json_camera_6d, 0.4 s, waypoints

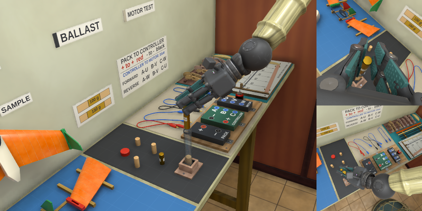R 78 -6 837, -78 56 29, -3 -49 87, 17. Camera 1518, -8 -87 -49
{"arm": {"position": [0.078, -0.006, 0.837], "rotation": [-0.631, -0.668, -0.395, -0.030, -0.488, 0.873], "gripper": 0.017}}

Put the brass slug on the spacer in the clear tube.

{"arm": {"position": [0.081, 0.007, 0.844], "rotation": [-0.631, -0.668, -0.395, -0.030, -0.488, 0.873], "gripper": 0.000}}
